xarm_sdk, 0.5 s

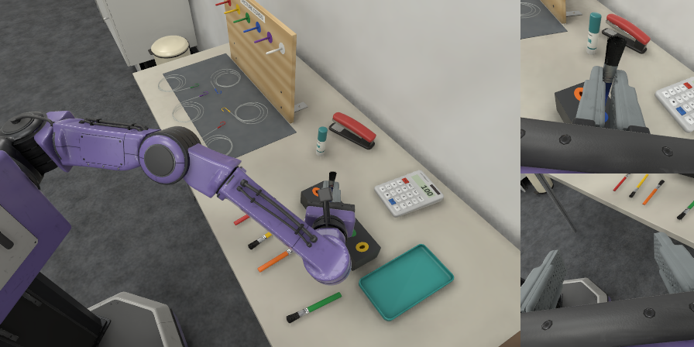R 432 -101 257, -6 87 -48, 100 4 -5, 94. L 642 409 125, -11 96 -26, 99 11 0, 12. Camera 657 -79 752, -22 60 -77, 96 29 -5
right.set_servo_cartesian([431.9, -100.8, 256.7, -173.6, -61.0, 86.9])
right.set_gripper_position(850)
left.set_servo_cartesian([641.7, 408.6, 125.1, 179.7, -75.0, 96.7])
left.set_gripper_position(106)

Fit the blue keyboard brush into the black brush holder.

right.set_servo_cartesian([431.9, -100.7, 256.7, -173.7, -61.0, 86.9])
left.set_servo_cartesian([641.4, 408.7, 101.0, 179.8, -75.0, 96.6])
left.set_gripper_position(58)
